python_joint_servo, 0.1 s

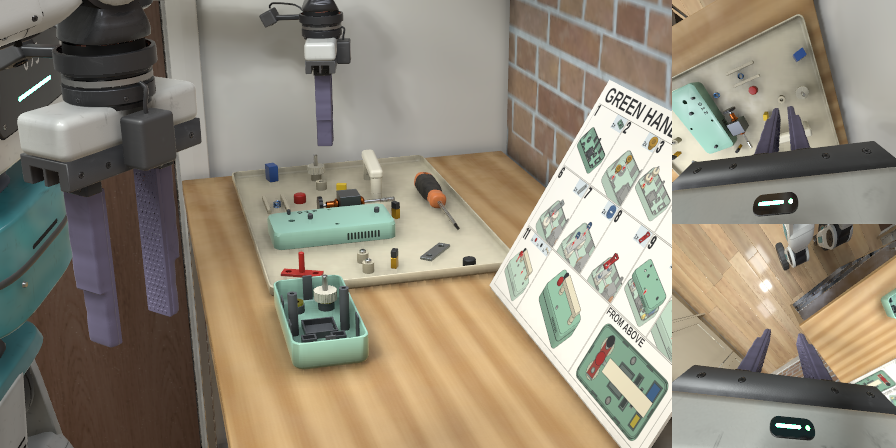R joints 148 74 -123 124 -65 101 -101, 323 -330 236, 0 0 -100, 52 85 0, 49. L joints 115 83 -118 73 94 -88 -10, 394 620 93, 0 -1 -100, -1 100 -1, 15. Torso joints 383. Base. Camera 529 -1031 574, -7 93 -36, 100 6 -3
right.servo_j([2.585, 1.292, -2.153, 2.161, -1.137, 1.769, -1.758])
right.gripper.move(0.049)
left.servo_j([2.008, 1.448, -2.062, 1.274, 1.645, -1.537, -0.175])
left.gripper.move(0.015)
torso.move(0.383)
base.move(0.000, 0.000, 0.000)

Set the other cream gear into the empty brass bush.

right.servo_j([2.585, 1.292, -2.152, 2.160, -1.137, 1.769, -1.759])
left.servo_j([1.974, 1.417, -2.075, 1.121, 1.671, -1.501, -0.318])
